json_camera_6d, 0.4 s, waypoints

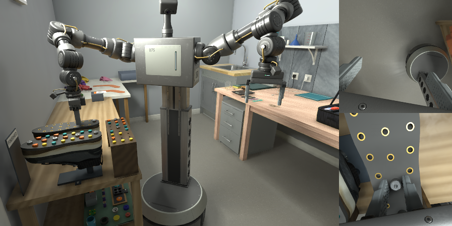R -437 39 981, 1 94 34, -39 -31 87, 25. L 376 -49 825, 1 94 34, -95 -10 31, 110. Base. Camera 569, -1 -94 -34
{"right": {"position": [-0.437, 0.039, 0.981], "rotation": [-0.919, 0.146, -0.365, -0.393, -0.307, 0.867], "gripper": 0.025}, "left": {"position": [0.376, -0.049, 0.825], "rotation": [-0.326, 0.329, -0.887, -0.945, -0.101, 0.310], "gripper": 0.110}, "base": [0.000, 0.000, 0.000]}

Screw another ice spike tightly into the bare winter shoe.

{"right": {"position": [-0.437, 0.039, 0.981], "rotation": [-0.845, 0.194, -0.499, -0.535, -0.280, 0.797], "gripper": 0.008}, "left": {"position": [0.376, -0.049, 0.825], "rotation": [-0.326, 0.329, -0.887, -0.945, -0.101, 0.310], "gripper": 0.110}, "base": [0.000, 0.000, 0.000]}
